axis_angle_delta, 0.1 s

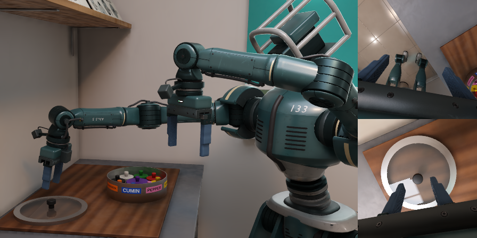R 621 -462 967, 12 -15 -98, -76 -65 0, 52. L 460 4 1154, 0 0 -100, 0 -100 0, 110. Base. Camera 1039 723 1361, -60 -78 -15, -80 61 3

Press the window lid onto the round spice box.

right position: 0.0 0.0 -0.6; rotation: -0.56 -0.63 -0.53 0.1
left position: 0.0 0.0 0.0
base: 0.0 0.0 0.0
